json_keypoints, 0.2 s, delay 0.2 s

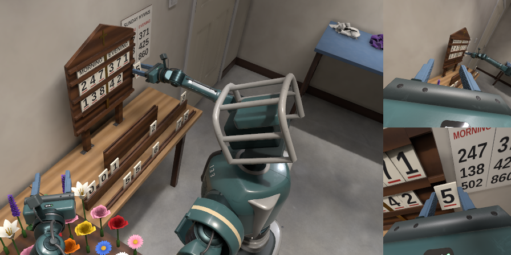R 711 -417 320, 98 -1 -18, -1 -100 0, 49. L 461 334 479, 67 -74 -3, -74 -67 0, 62. Base. Camera -33 686 1212, 27 -68 -68, -87 -47 13
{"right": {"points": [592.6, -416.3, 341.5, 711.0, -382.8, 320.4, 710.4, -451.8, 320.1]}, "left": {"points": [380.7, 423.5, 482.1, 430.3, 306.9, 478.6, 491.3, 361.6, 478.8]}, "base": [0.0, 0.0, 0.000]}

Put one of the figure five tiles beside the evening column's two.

{"right": {"points": [610.7, -415.6, 333.6, 730.4, -384.7, 322.7, 730.1, -447.7, 322.5]}, "left": {"points": [381.2, 423.8, 481.9, 430.8, 307.1, 478.4, 491.7, 361.8, 478.6]}, "base": [0.1, -0.1, 0.000]}
